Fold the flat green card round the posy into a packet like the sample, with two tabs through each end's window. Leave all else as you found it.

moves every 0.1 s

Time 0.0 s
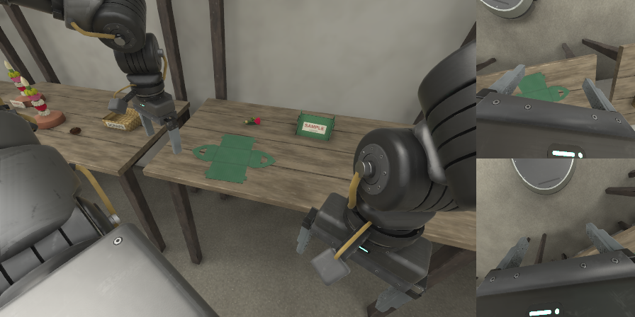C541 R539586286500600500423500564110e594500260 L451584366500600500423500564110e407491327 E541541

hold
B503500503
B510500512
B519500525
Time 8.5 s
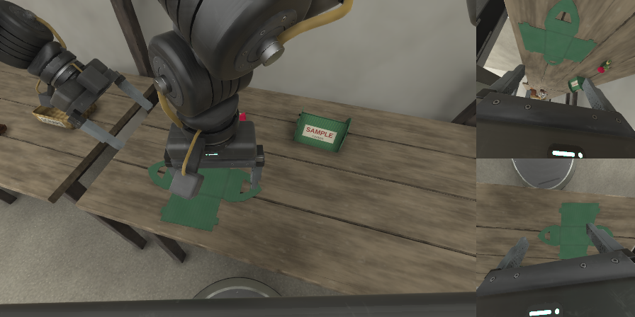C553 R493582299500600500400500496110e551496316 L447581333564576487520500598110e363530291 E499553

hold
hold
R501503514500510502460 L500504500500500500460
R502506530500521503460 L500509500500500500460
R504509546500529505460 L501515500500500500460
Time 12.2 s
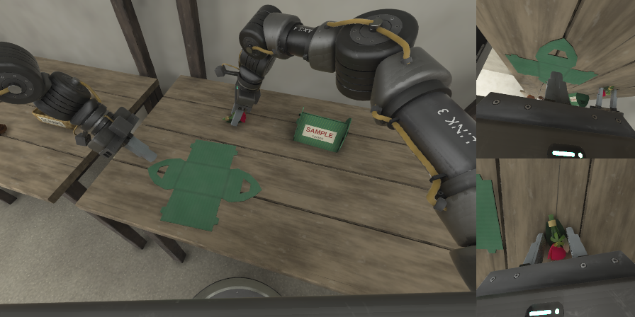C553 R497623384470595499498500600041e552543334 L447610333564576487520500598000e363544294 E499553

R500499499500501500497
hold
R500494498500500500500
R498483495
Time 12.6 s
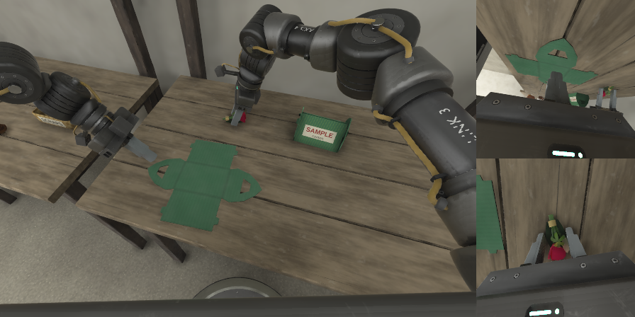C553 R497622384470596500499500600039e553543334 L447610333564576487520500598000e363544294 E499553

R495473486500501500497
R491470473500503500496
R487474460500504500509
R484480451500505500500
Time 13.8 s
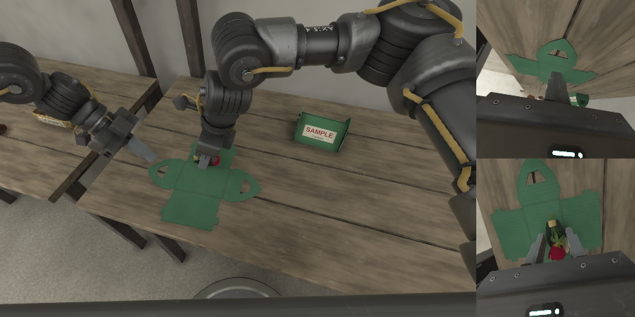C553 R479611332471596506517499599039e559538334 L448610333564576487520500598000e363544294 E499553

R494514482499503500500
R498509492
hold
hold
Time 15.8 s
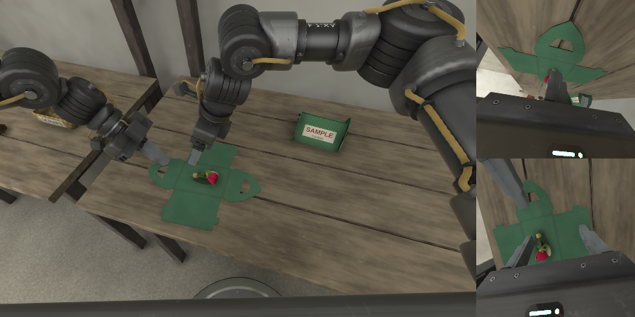C553 R475608342462592506520502598086e562538334 L457612331564576487520500598000e366546298 E499553

R493515539500500509500 L528512493e514508514
R495523527500501508500 L520513495e509509511
R498520514500501506500 L511511497e506506506
R499513504 L504508498
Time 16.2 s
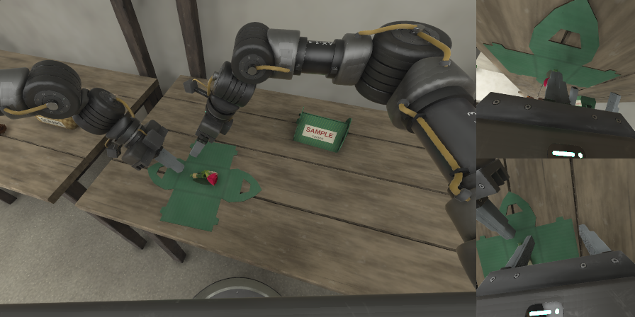C553 R473615352453588505520505598086e565546335 L464617329564576487520500598000e370548302 E499553

hold
hold
hold
hold
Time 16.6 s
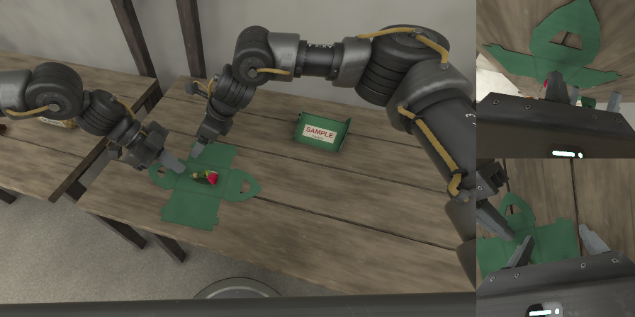C553 R473616352453588505520505598086e565548335 L465617330564576487520500598000e370549303 E499553

R501509499 L500506500
R501517498500499501500 L500512500500499500500
R500521499 L500517500
R500517499 L500517500
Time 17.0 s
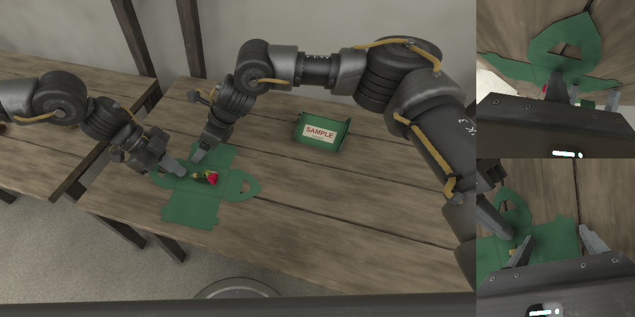C553 R473622352452587505519505598085e566552335 L465621330564576487519500598000e370551303 E499553

R499510493 L500511500
R498506488 L499510500
R498502490
R499497495
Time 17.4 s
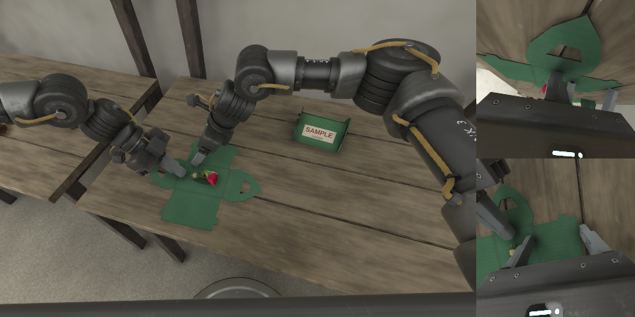C553 R473622350452587508520502598087e566553336 L464622330565575487520499598000e370552303 E499553

R498492496
R498487495
R497485494
R497485492
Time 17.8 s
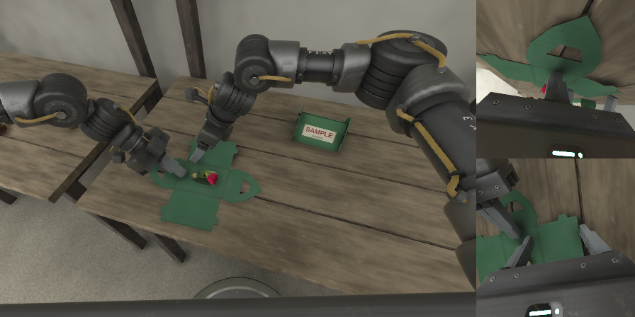C553 R473617350452588507520503598087e566550336 L464622330565575487520500598000e370552303 E499553

R496484490
R496484488
R495485485498499500500
R495487483
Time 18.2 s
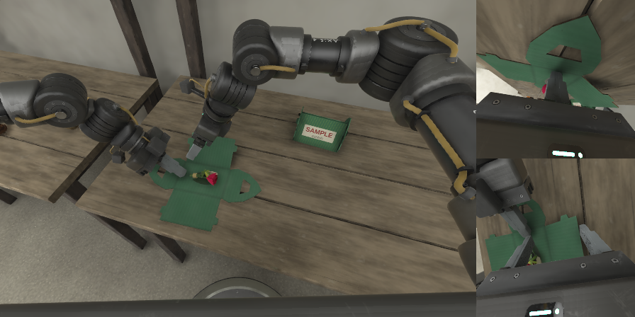C553 R472610347452588508521502598087e566545336 L464622330565575487520500598000e370552303 E499553

R494488481496499501500
R494490479493499501500
R494489479492499501500
R495486480492499502500
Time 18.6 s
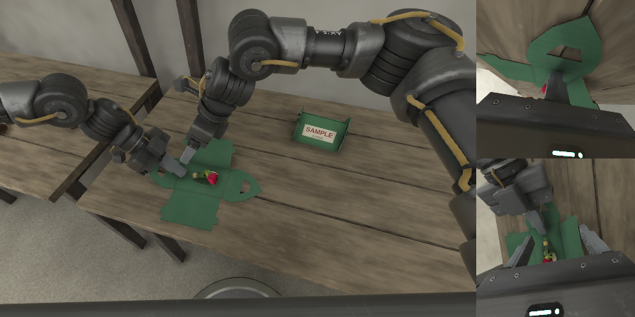C553 R470605339451587502520509598086e565542335 L465622330565575487520499598000e370552303 E499553

R494488476493500502500
R493492472
R492498469499500500500
R492504469502499499500
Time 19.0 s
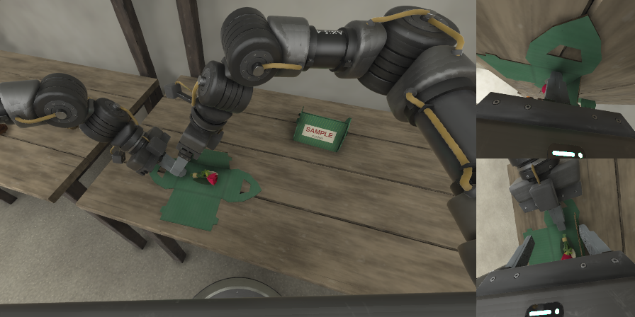C553 R468602327450587498520513597086e563542335 L465622330565575487520499598000e370552303 E499553

R494506473504499499500
R495505479505500499500
R496499485505500499500
R497494487504500499500
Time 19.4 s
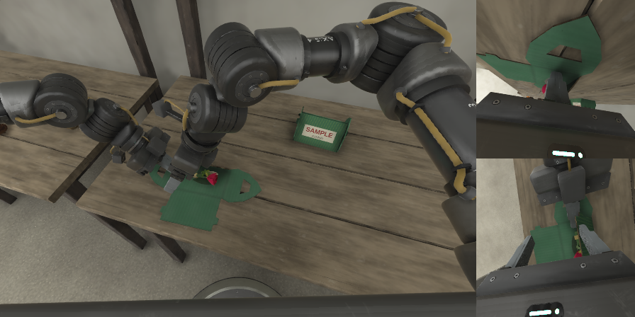C553 R466603318452587504520506598086e558540335 L465622330565575487520499598000e370552303 E499553

R496496481504500499500
R494505475504500499500
R493520474504500499500
R495532480505500499500
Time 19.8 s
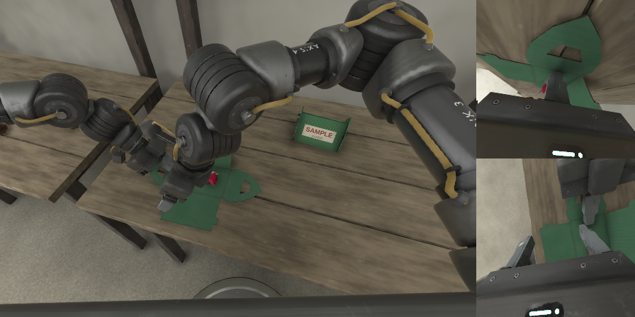C553 R464607309453588510520500598086e550539334 L465622330565575488520499598000e370552304 E499553

R497533488504500499500
R499526495504500499500
R500515500502500499500
hold
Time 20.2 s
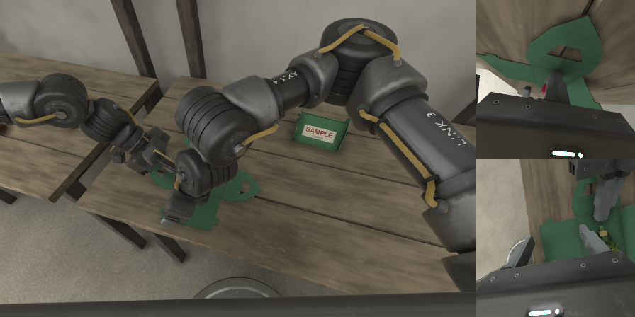C553 R464616306454587514520495598086e544545333 L465622330565575488520499598000e370552303 E499553

hold
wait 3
R499501503
hold
hold
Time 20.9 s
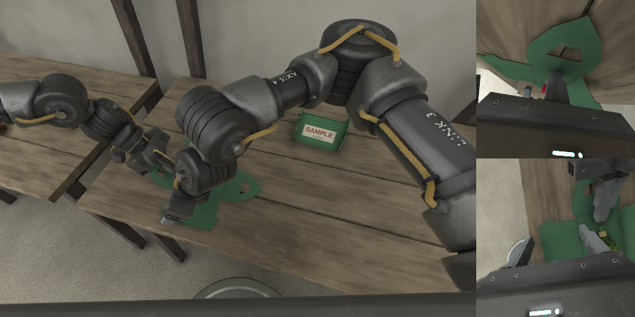C553 R464616306454588514520495598086e544545333 L465622330565575488520499598000e370552303 E499553

hold
R500510502500501500500
R500518502
R499522502500501500500e498513500
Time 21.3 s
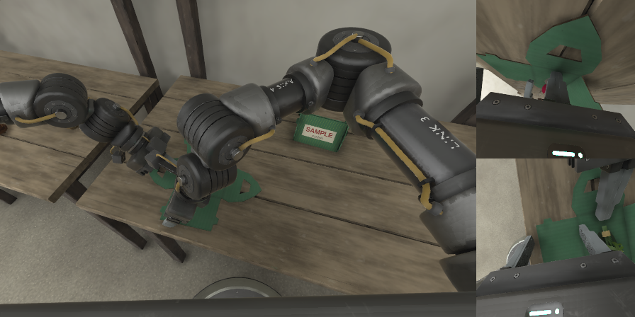C553 R464620307454588514521495598086e544548333 L465622330565575488520499598000e370552303 E499553

R500518503e500511501
R501510508
R503507513
R502503512
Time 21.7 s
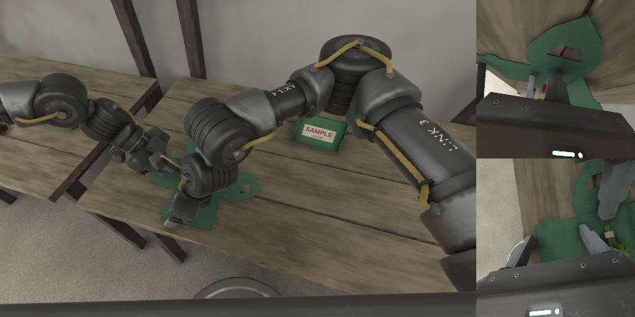C553 R464622308453587512520497598087e546551334 L465621331565575488519499598000e370552304 E499553

R502498510
R501493506
R500488506502501499500
R501486508
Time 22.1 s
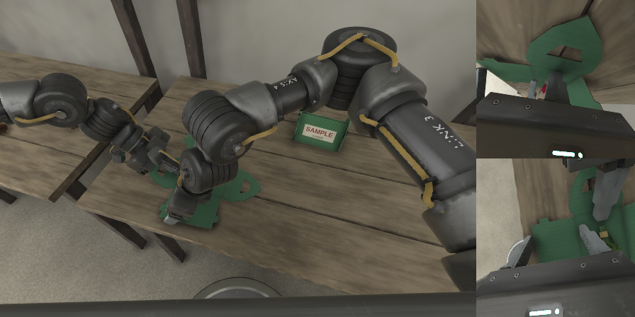C553 R464619309454588513520496598087e546548334 L465621331565575488519499598000e370552304 E499553

R501485509
R502484512
R502484514
R503485517
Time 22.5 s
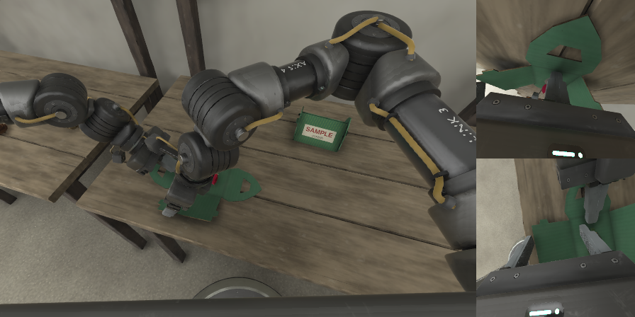C553 R464612311454588512520497598087e547543334 L465621331565575488519499598000e370552304 E499553

R504486520
R504487522504501499500
R506489523506501499500
R509488522507501499500
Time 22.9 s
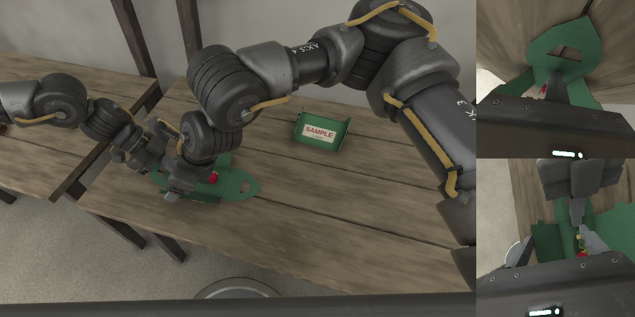C553 R466606317454587516521493598086e551538334 L465621330565575488519499598000e370552303 E499553

R513487523507501498524
R518487529507501498500
R520489535506500498500
R521494535504500499500
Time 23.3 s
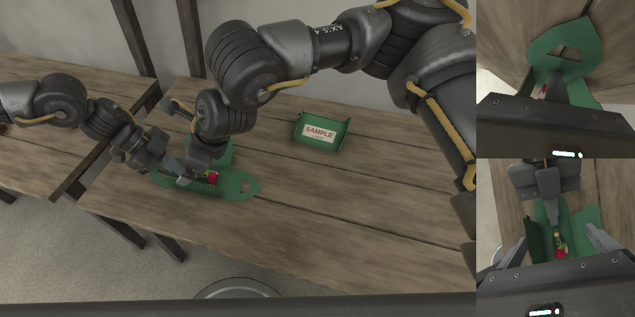C553 R473601329456587524521484596110e558533334 L465621330565575488519499598000e370552303 E499553

R519500529
R517507524498500500500
R514511522495500501500
R509514516490500503500
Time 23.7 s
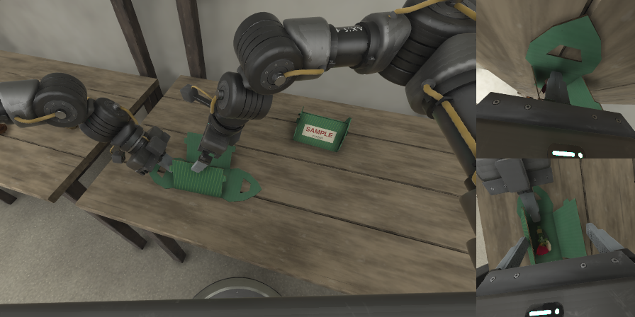C553 R479604338455587521521488597110e568537335 L465621330565575488519499598000e370552303 E499553

R503514507486500504500
R498510491489500502500
R494505479496500501460
R493502474500500500460
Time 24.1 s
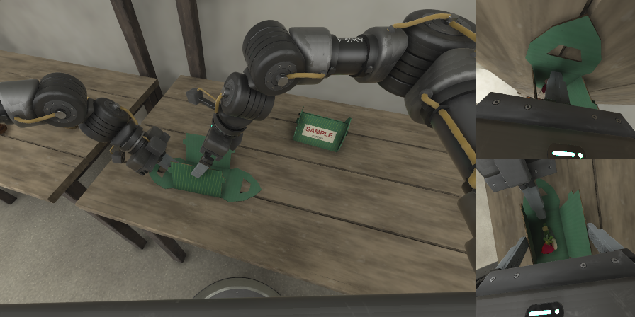C553 R479607333453587510521500598108e572543335 L465621330565575488519499598000e370552303 E499553

R494501478500500500490
R496501486500500500460
R497501493500500500490
R499501498500500500490
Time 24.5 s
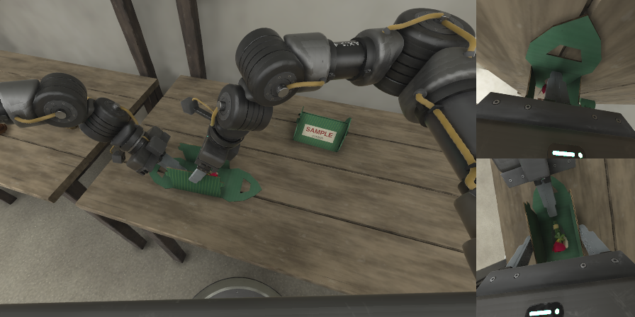C553 R477607328453587511521500598081e569542335 L465621330565575488519499598000e370552303 E499553

R499501500499500500490
R500501501499500500490
R500501502500500499490
R500500502500500500490
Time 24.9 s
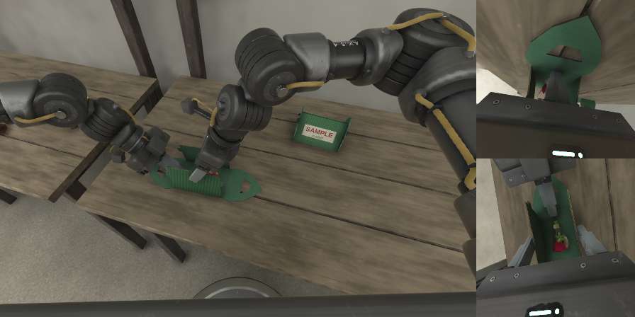C553 R477607328453588510521500598076e569542335 L465621330565575488519499598000e370552303 E499553

R499500501500500500490
R499501501500500500490
R500501501500500500490
R500501501500500500490
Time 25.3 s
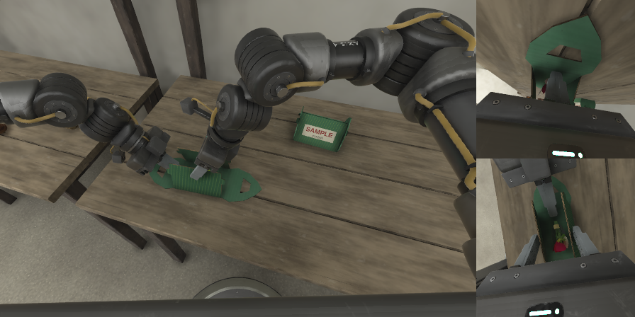C553 R477607328453588511521500598064e569542335 L465621330565575488519499598000e370552303 E499553

R500501501500500500490
hold
R500501502499500500492
hold
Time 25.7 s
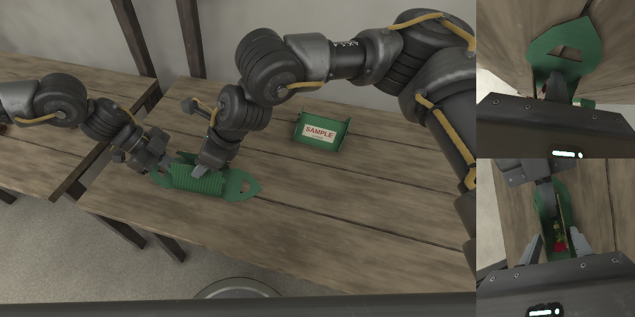C553 R477607328453588510521500598054e569542335 L465621330565575488519499598000e370552303 E499553

hold
R499500501500499500490
R499499502500499500490
R499499502500499500490
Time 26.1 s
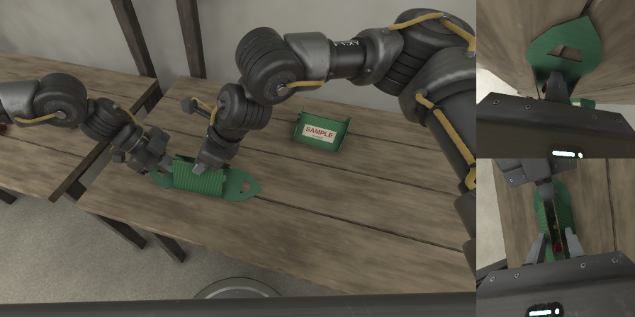C553 R477607328453588510520500598034e569542335 L465621330565575488519499598000e370552303 E499553

R500500502500500500490
R500501501500500500490
R500501501500500500490
R500501501500500500490
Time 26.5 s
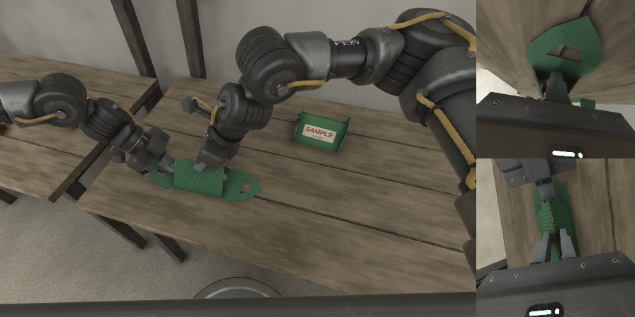C553 R477607328453587510520500598017e569542335 L465621330565575488519499598000e370552303 E499553

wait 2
L499509499
L498505500
R500502501499500499496 L497501500
R500502501499500499508 L492498501500500506500
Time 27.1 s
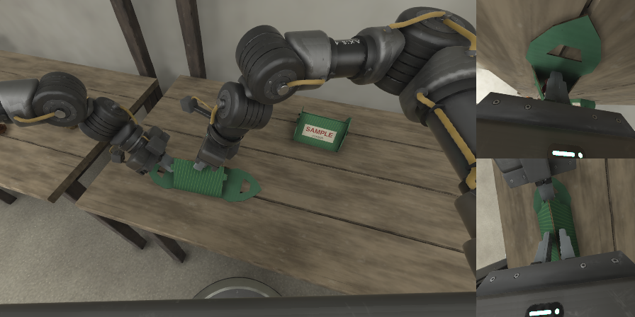C553 R477606328453588509520500598016e569542335 L464621330564576487519500598000e370552303 E499553

L486496503502500511500
L481494505504500515500
L476494505504500518500
L471494506504500519500e511470506
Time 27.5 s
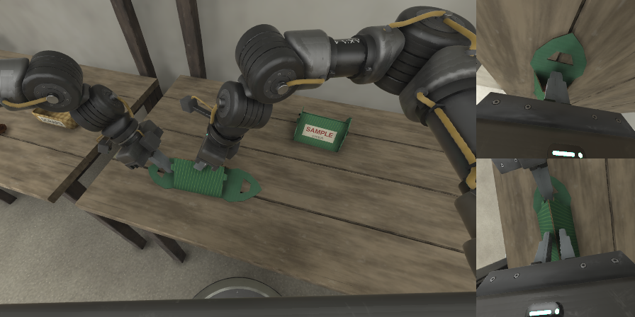C553 R477606328453588509520500598016e569542335 L456619331547588491519500598000e372544305 E499553

L468494508504501519500
L466495509504501520500
L467498508504500520500
L468501508504500520500
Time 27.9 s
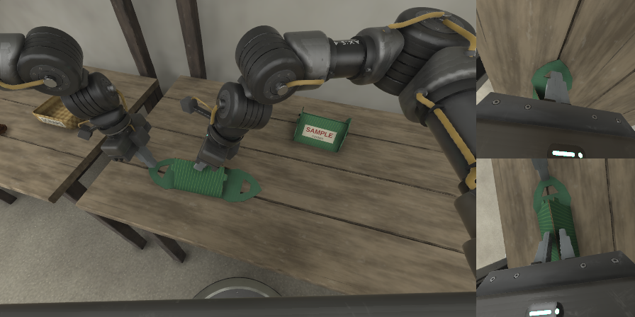C553 R477607328453588509520500598016e569542335 L442618334522598496520500598000e376534307 E499553

L471504507504500519500
L478509506504500517500e522485512
L485513504503500515500e526485514
L494515502502500510500e520493512
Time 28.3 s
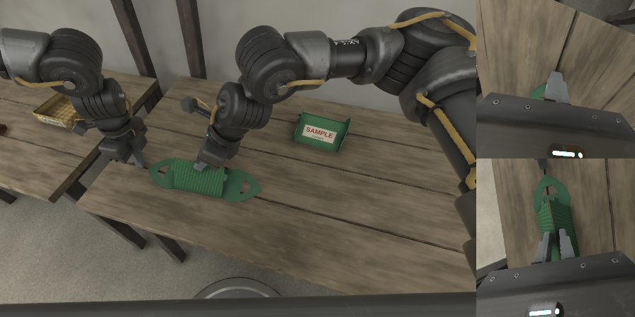C553 R477607328453588509520500598016e569542335 L434621336499600500520500598000e384528311 E499553

L500513500
L506509498
L510503497
L510499497
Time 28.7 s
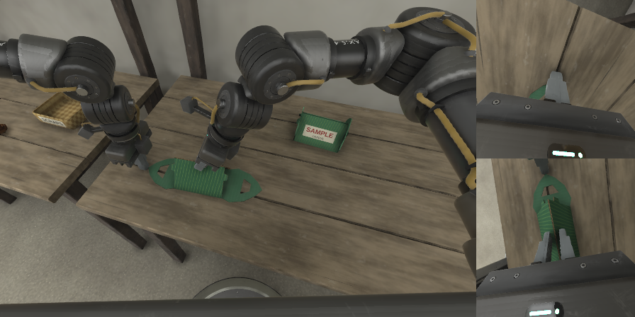C553 R478607328453588509520500598016e569542335 L436624336497600501520500598000e388529314 E499553

L507495498
L505489500499500496500
L506484500498500492500
L509480499497501486500
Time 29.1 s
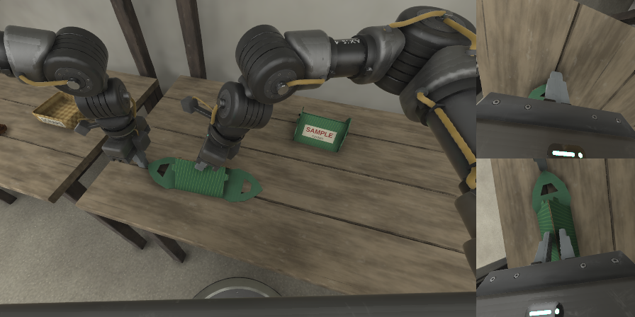C553 R478607328454588509520500598016e569542335 L437619336502600499520500598000e386527312 E499553

L512477498496501482500
L514479497496500482500
L515484497497500485500
L513487498498500488500
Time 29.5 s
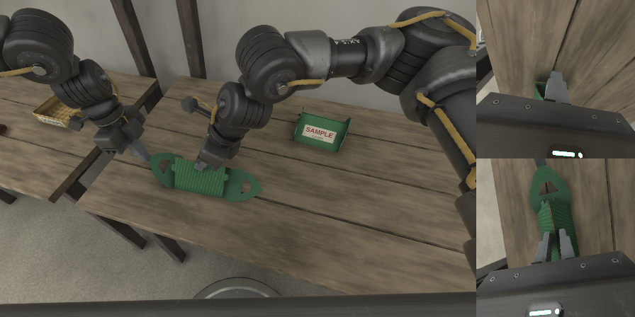C553 R478607328453588509520500598016e569542335 L442611335524597495520500598000e377528305 E499553

L513487498497500488500
L520486496497500486500
L527486494497500485500
L530489493497500487500
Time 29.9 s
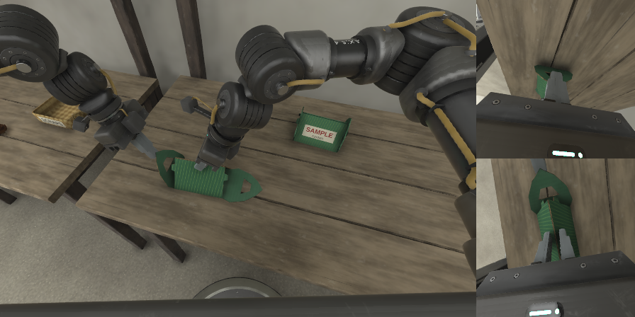C553 R478607328453588510520500598016e569542335 L451606333541591492520500598000e373530302 E499553

L528494494497500491500
L522497495499500495500
L516499496
L511499497500500499500
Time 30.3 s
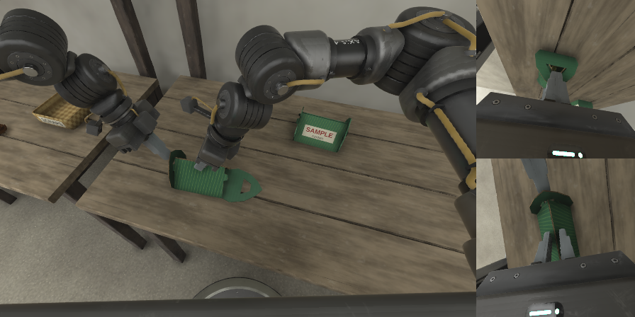C553 R478607328453588510520500598016e569542335 L459605331547588491520500598000e374533304 E499553

L507500499
L504500500
hold
hold
R498502500500500501510
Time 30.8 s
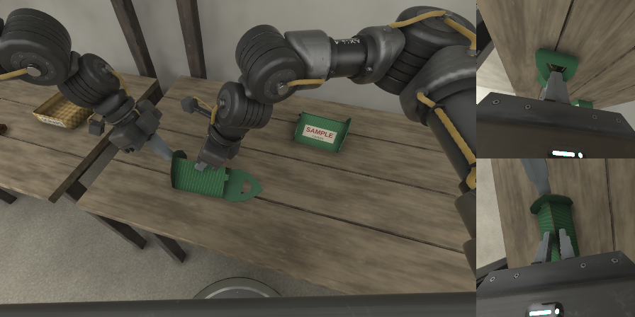C553 R478607328454588509520500598016e569542335 L460605331547588491520500598000e375533305 E499553

hold
hold
hold
R503494500 L499496500
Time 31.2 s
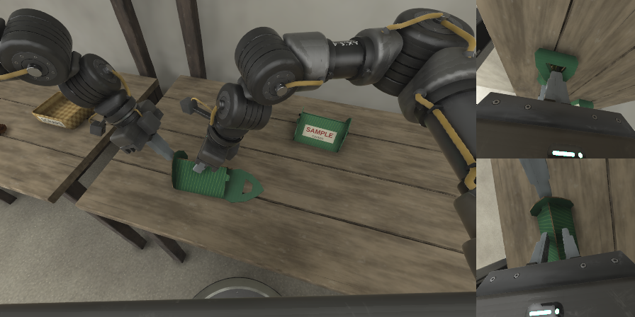C553 R477607327453588509520501598026e569542335 L461605331547588490520500598000e375533305 E499553

R508482498 L496490500
R522477495500500496500e513473496 L497483500
R540481491499500491500e520468494 L502478499
R553493488497500487474e524468492 L512480497
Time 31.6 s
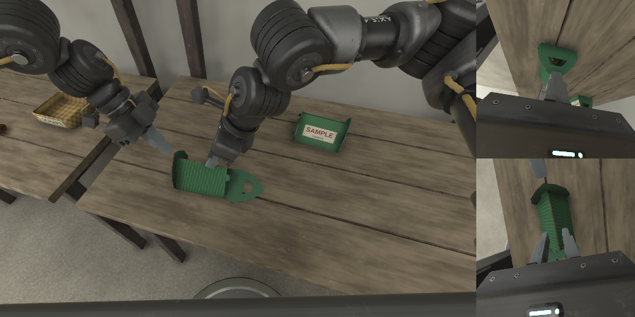C553 R489600326460591509520499598026e574534334 L461598331547588490520500598000e375530304 E499553

R558506487496500486500e525473491 L523487495
R557519488496500485500e520486494 L530497494
R553530489496500485500e513493496 L531506494
R541533491497500486500e503496499 L525513494
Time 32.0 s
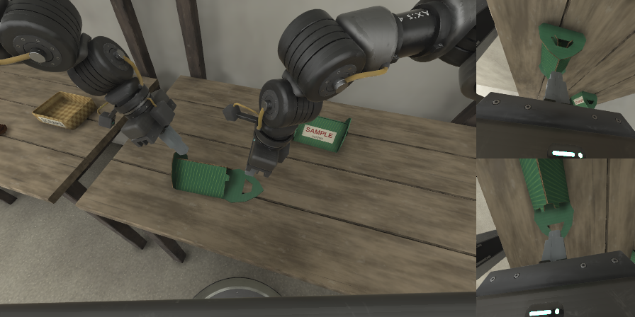C553 R510608321478598504521500598000e582527331 L472597328547588490520500598000e381528309 E499553

R525530494497500488500e490499501 L516517496
R511521497498500491500 L508517498
L502516499
R501503500 L500511500
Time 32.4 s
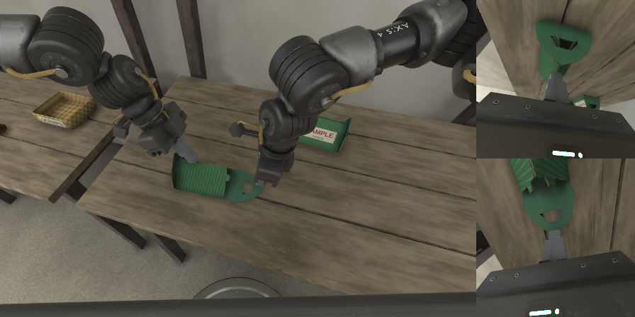C553 R515615320488599502521500598000e579527332 L475604328547588490520500598000e385532312 E499553

hold
hold
hold
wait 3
R500499499
